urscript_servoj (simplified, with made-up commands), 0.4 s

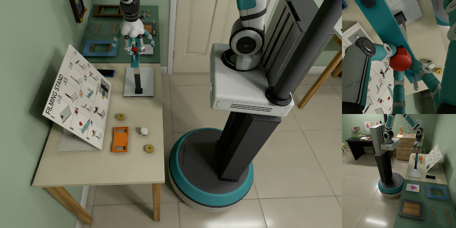R joints 10 15 117 0 47 -116, 510 -76 1039, 0 0 -100, -29 96 0, 26, tips 0 -20 145, 88 -29 145, 12 19 145, -12 16 146, -89 -29 145. Torso joints 739. Base. Camera 281 753 1647, 3 -62 -78, -99 -11 5
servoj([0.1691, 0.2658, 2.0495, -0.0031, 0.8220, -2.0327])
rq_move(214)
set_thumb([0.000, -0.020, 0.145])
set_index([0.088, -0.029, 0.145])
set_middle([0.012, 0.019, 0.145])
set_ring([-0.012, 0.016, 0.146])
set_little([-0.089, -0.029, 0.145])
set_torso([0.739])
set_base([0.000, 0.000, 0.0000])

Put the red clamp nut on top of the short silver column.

servoj([0.1697, 0.2714, 2.0516, -0.0040, 0.8140, -2.0329])
rq_move(238)
set_thumb([0.000, -0.007, 0.138])
set_middle([0.003, 0.007, 0.137])
set_ring([0.000, 0.005, 0.137])
set_little([-0.089, -0.029, 0.146])
